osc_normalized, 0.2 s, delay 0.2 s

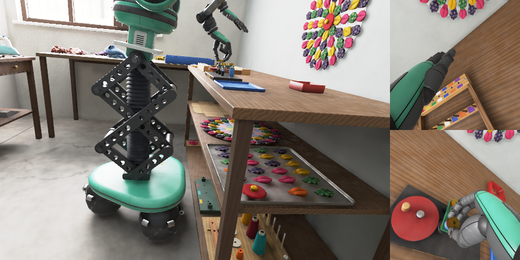R 373 88 896, 1 1 -100, 100 -10 1, 16, tips 11 32 123, 25 61 125, 4 64 125, -10 41 57, -22 40 52. L 470 392 1054, 0 0 -100, -100 0 0, 29, tips 56 -104 74, 27 -143 97, 5 -153 102, -18 -145 97, -39 -121 88. Base. Camera 145 -1160 916, 10 94 -31, 99 -7 9

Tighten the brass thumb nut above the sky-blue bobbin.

[-0.001, 0.001, -0.001, -0.010, 0.001, -0.026, 1.00, 0.003, -0.004, 0.012, 0.000, 0.000, 0.000, -0.002, 0.002, 0.000, 0.000, 0.011, -0.002, -0.003, 0.007, -0.007, 0.000, 0.000, 0.000, 0.000, 0.000, 0.000, 0.38, 0.000, 0.000, 0.000, 0.000, 0.000, 0.000, 0.000, 0.000, 0.000, 0.000, 0.000, 0.000, 0.000, 0.000, 0.000, 0.000, 0.000, 0.000]
